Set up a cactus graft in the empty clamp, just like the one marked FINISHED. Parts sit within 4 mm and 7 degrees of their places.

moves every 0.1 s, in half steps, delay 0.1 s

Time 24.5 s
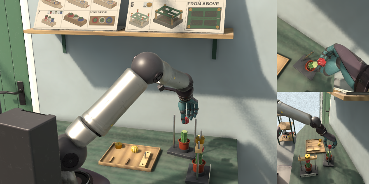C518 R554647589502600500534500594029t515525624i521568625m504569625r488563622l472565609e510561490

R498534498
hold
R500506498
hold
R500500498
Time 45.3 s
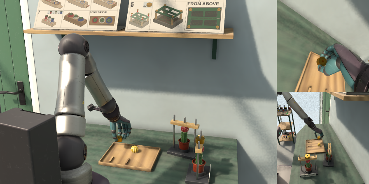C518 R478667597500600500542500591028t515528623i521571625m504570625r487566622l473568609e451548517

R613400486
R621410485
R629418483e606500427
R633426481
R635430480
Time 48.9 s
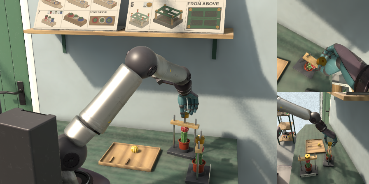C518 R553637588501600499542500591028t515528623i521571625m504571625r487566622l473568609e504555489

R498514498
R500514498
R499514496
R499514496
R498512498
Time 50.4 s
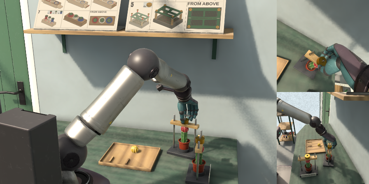C518 R553644588501600499542500591028t515528624i521571625m504570625r487565622l473568609e506557490

R498500498t500498500i500503500m500503500r500504500l500503500
Rt500496500i500505500m500505500r500506500l500505500e507506497
hold
Rt500496500i500501500m500502500r500508500l500508500
Rt500496500r500506500l500506500
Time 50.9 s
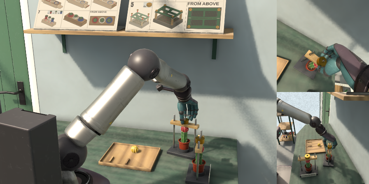C518 R553644588501600499542500591037t515523624i521575625m503575625r487570622l472572609e506558490

R498496498t500496500i499500500
R498484498i500501500
R497468496t500496501i500502500m500502500r500502500l500503500
R488442482
R476420462t500497500i500503500m501503500r500503500l500503500
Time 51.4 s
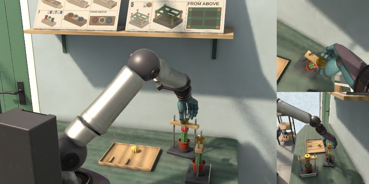C518 R553641588501600499542500591044t515517624i521576625m503577625r487577622l472579609e505556488

R458424429
R442442401t501498500i500503500m500502500r501502500l500502500
R433468387
R431484385t500498500m500501500r500501500
R443494403t500499500m500501500
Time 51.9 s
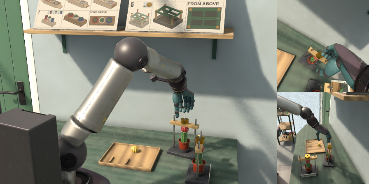C518 R545630574502600500542499591050t515514624i521580625m504579625r488580622l472582610e495546476

R458498429
R476500458
R488500480
hold
hold
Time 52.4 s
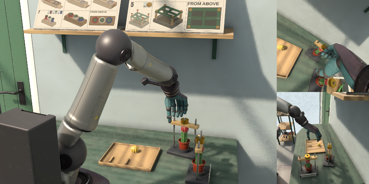C518 R537629561501600500542500591052t515513624i521580625m504580625r487580622l472582610e486540466

R498498498
hold
hold
hold
hold
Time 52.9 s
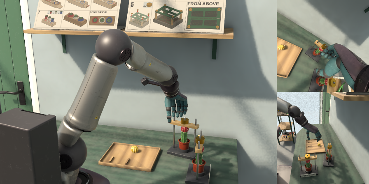C518 R537629560501600499542500591052t515513624i521580625m504580625r487580622l472582610e486540466

hold
hold
hold
hold
hold
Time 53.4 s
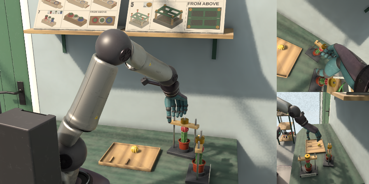C518 R537629560501600499542500591052t515513624i521580625m504580625r487580622l472582610e486540466

done
